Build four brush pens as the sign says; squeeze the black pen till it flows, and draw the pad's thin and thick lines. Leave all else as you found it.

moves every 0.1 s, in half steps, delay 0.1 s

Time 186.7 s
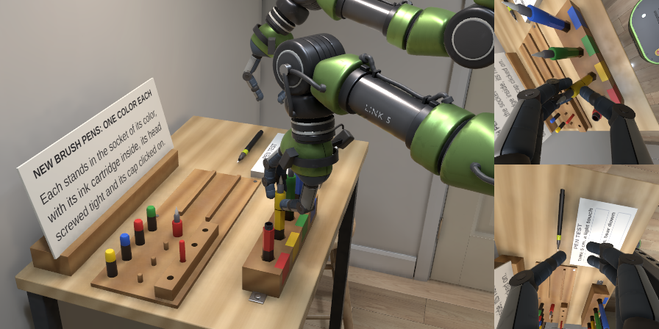C528 R512610540500600499600500493030t500476645i512523647m488523646e598561486 L514615443483587546531549418010t500513645i512485646m488487646e577562369

L492500501500642500500
L492500503498642502500t500494498i500506498m500505498
L493500505500642502500
L493500505500642502500t500492497i500507498m500506498
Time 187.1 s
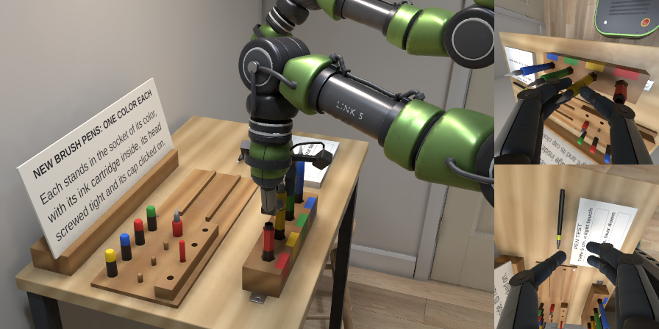C528 R512610540500600500600500493030t500476645i512523647m488523646e598561486 L513615443520587545464549420010t500513645i512485647m488486646e572562374

L497500508500642500500i500508497m500507497
L499500510500642502500
L501500510500638502500t500495498i500505498m500504498
L503500508500628502500t500496499i500504499m500503499
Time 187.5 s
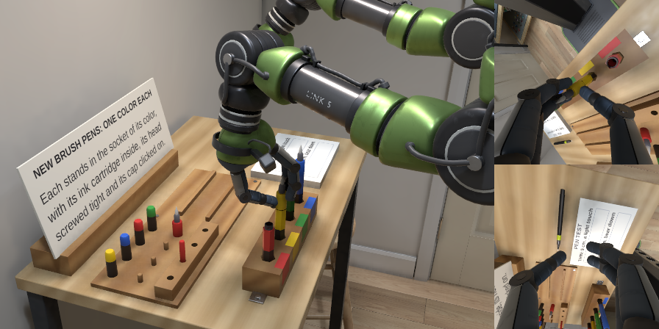C528 R512610540500600500600500493030t500476645i512523647m488523646e598561486 L512615444548587507413548487009t500512645i512485647m488487646e563561383

L503500506500610500500t500497499
L504500504500584500500t500500499i500501499m500501500
L504500500500554500500t500505500i500498499m500497500
L502498498500514500500t500508501i500496500m500494500
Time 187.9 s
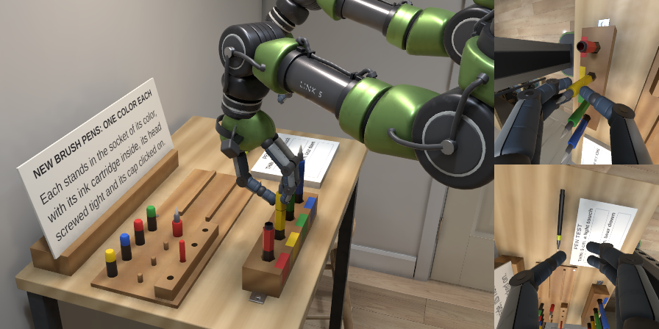C528 R513610540500600499600500493030t500476645i512523647m488523646e598561486 L513615445542588476423548542011t500513644i512484647m488486646e561560387

L501498494502478500500t500508501i500496500m500494500
L499498492502440500500
L499498488500410500500t500502500
L499498488500384500500
